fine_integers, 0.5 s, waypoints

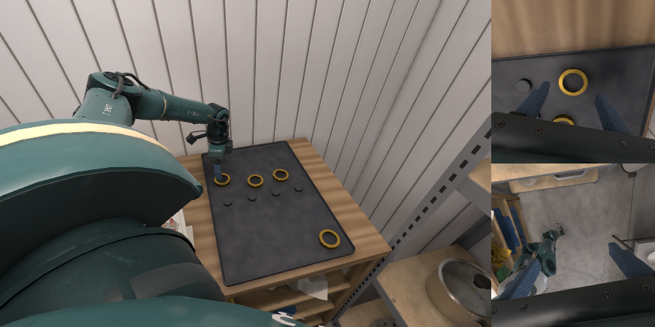R 113 -427 437, 0 0 -100, -34 -94 0, 110. L 402 580 74, -1 0 -100, 70 72 -1, 74. Base. Head 50 42. Camera 84 64 633, 48 57 -67, 77 -64 0
11294,-42713,43718,30954,-5352,-25,11000,40161,58031,7446,-11788,-29002,16,7396,0,0,0,8721,7313

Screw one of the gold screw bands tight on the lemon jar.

11265,-42693,43698,30953,-5350,-26,11000,40314,57845,3300,-11688,-29108,-48,7396,14,-7,1,8703,7313
